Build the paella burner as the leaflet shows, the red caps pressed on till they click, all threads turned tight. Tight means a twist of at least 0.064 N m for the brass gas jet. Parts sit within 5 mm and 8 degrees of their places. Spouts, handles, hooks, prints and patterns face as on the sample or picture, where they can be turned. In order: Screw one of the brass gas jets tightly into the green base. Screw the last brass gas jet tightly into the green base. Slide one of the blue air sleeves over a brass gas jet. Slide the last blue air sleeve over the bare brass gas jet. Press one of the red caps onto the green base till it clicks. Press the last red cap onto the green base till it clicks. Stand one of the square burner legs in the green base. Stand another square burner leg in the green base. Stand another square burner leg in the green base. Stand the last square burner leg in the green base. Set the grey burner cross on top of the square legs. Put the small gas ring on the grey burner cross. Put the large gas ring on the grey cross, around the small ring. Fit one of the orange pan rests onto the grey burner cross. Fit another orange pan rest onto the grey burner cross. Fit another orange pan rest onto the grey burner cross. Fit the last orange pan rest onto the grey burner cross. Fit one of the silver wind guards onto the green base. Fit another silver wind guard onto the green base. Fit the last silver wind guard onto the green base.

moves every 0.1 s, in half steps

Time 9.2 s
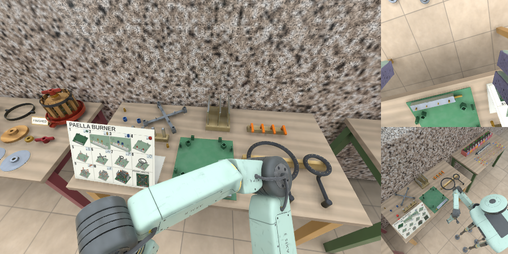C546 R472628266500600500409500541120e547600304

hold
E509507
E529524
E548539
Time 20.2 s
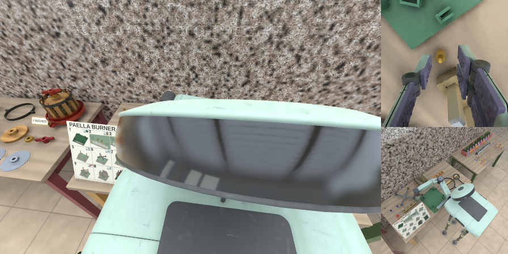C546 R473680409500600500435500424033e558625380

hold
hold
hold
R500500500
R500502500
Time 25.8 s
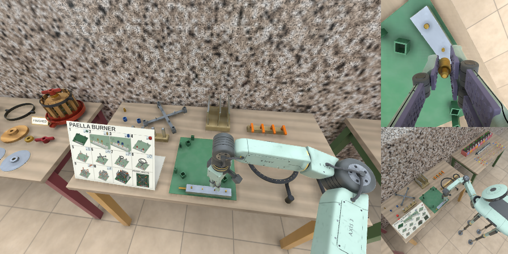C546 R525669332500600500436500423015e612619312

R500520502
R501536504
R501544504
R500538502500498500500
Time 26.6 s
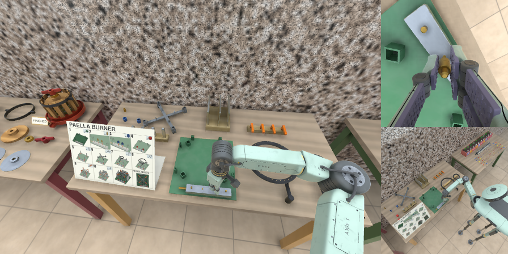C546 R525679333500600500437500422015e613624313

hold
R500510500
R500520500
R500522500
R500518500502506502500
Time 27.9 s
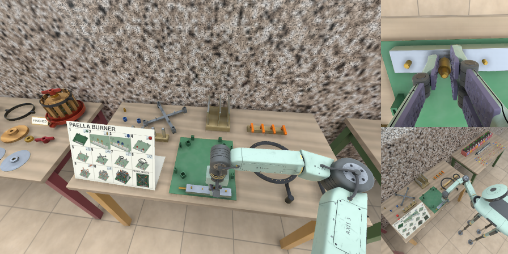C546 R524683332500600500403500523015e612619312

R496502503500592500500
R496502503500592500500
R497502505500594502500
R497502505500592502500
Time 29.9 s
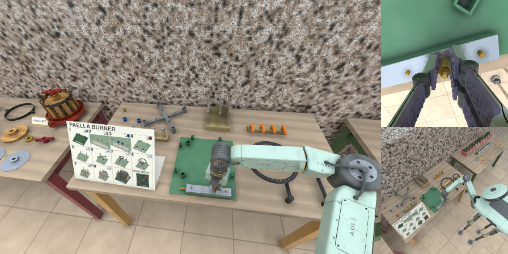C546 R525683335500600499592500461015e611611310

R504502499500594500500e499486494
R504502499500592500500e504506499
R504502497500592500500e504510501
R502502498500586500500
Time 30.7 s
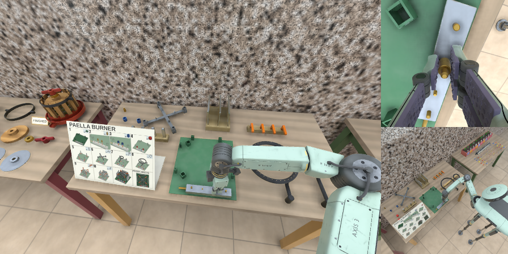C546 R525683334499600500515500401015e612609309

R500502502500492498510
R500502502500484498508
R498502502500472500500
R496500499500464500500
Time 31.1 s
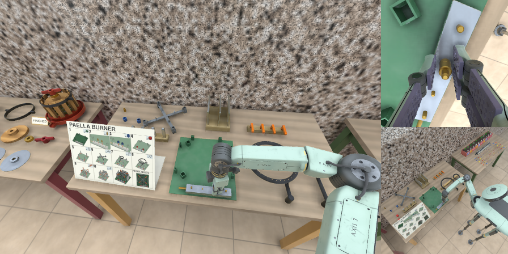C546 R525683334500600500526500403023e612610309

R494500499500462500500
R494500499500458500500
R496500499500434500500e501524508
R498500498500410500500
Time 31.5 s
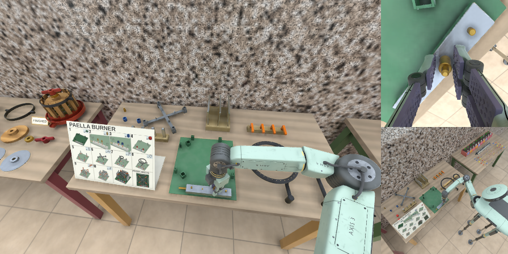C546 R524683334500600499558500418023e611613311

R500500500500398500500
R500500500500398500500
R500500500500396500500
R500500500500394500500
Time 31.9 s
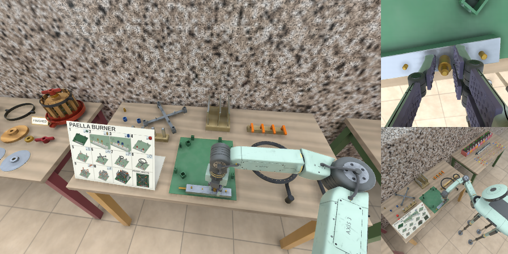C546 R524683334500600499598500481023e612618312

R500500500500396500500
R500500500500396500500e503530506
R500500500500394500500
R500502500500396500500
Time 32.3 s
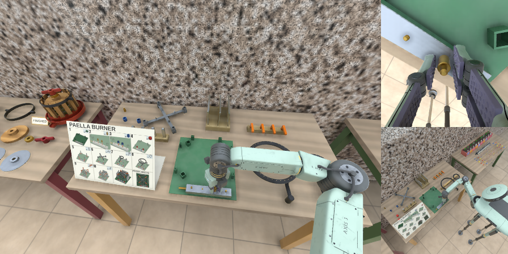C546 R524683334500600500589500546023e612624313

R500500500500394500500
R500500500500394500500
R500500500500396500500
R500500500500396500500
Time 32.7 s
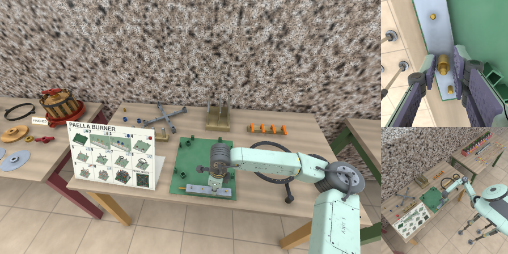C546 R524683334500600500532500595023e612627314

R500500500500394500500
R500500500500394500500
R500500500500396500500
R500500500500394500500e500520502
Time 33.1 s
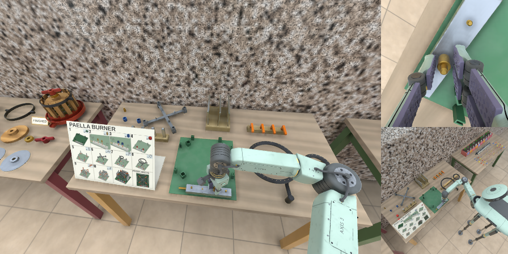C546 R524683334500600500449500586023e612630314

R500500500500394500500
R500500500500396500500
R500500500500396500500
R500500500500396500500
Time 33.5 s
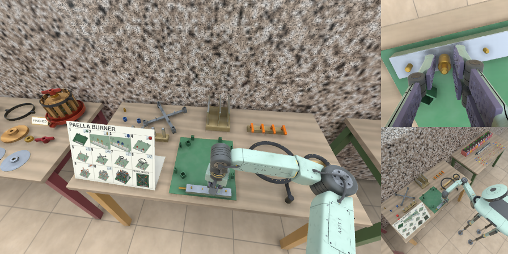C546 R524683334500600500406500534023e612634315

R500500500500396500500
R500500500500402500477
R500500500500444500500
R500500500502498500500
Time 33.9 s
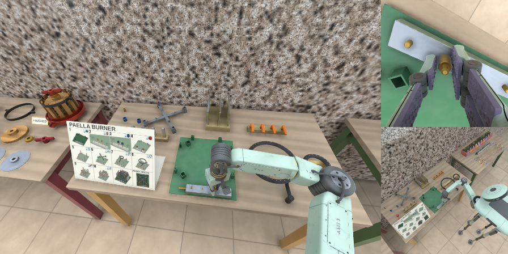C546 R524683334500600500407500464017e612636315

R500502500502552500500e500500500
R500502500500592500500
R500502500498610500500
R498502500500612500500
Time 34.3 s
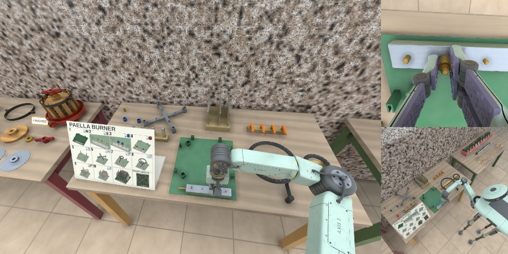C546 R524683334500600500402500518014e612634315

R498502500500612500500
R498502500500612500500
R500502502500612502500e500490498
R498502502500610502500
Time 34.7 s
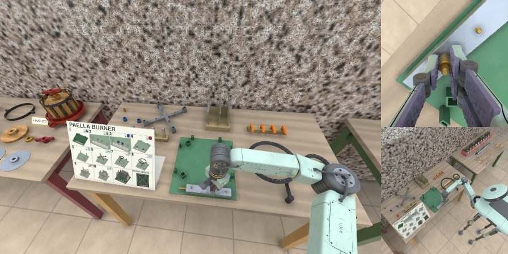C546 R524683333501600500446500584014e612631314

R498502502500612500500
R498500502502612500500
R498500502502614500500
R500502502502612500500e500488498
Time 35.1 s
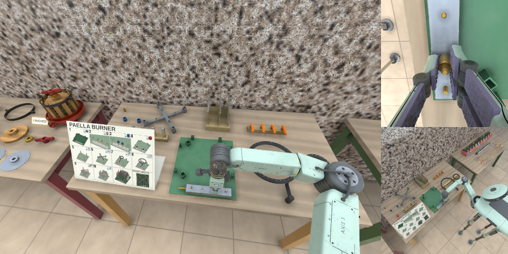C546 R524683333501600499524500597014e612627314

R500500502502612502500
R500500502502614500500
R500500502500612500500
R500500502500612500500
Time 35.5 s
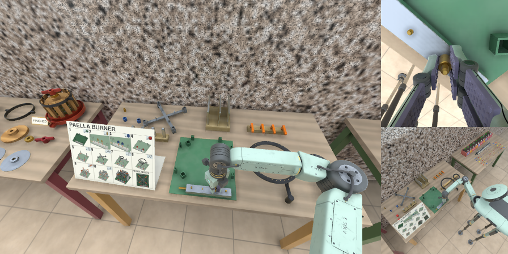C546 R524683333500600499582500557014e612624313

R500500502502612500500
R500502502502612500500
R500500502500612500500
R500500502500612500500e495480497
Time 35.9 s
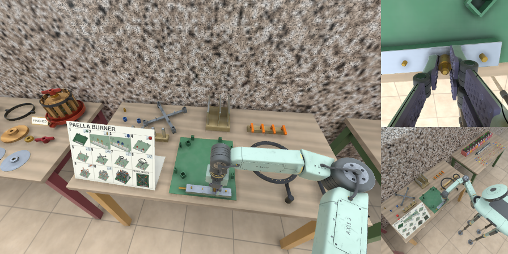C546 R524683333499600500595500469014e612618312

R502500502500610498500
R502500502500612500500
R502500502500612500500
R500502502500606500500
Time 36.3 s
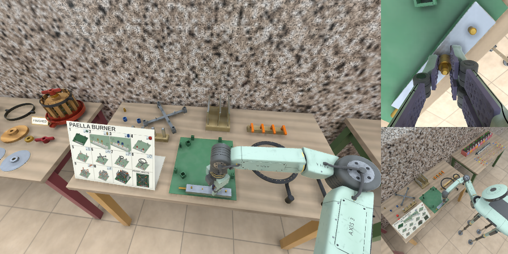C546 R524683334499600500544500410014e611613311

R500500500500568498500
hold
R500500500500504500500
hold
